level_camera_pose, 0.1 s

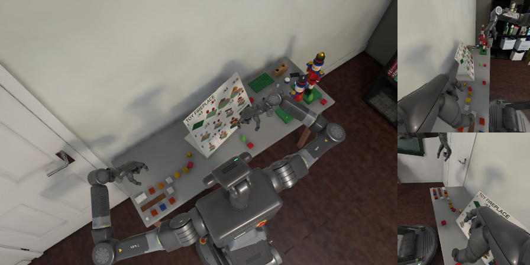R 140 1332 692, -6 93 -37, -98 0 18, 46, tips 15 5 123, 15 89 124, 6 43 74, -10 41 66, -21 39 60. L -374 1304 443, 47 86 -19, -38 0 -93, 39, tips 15 -9 124, 15 -84 125, 6 -43 74, -10 -40 66, -22 -39 60. Base. Camera 1684, -7 89 45, 100 8 0
R535833423494593463402500518046t500500500i500500500m500500500r500500500l500500500 L407826361547586481462500407039t500500500i500500500m500500500r500500500l500500500 B500500500

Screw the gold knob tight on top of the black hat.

Ri500499500 Li500499500m500500499 B489545516
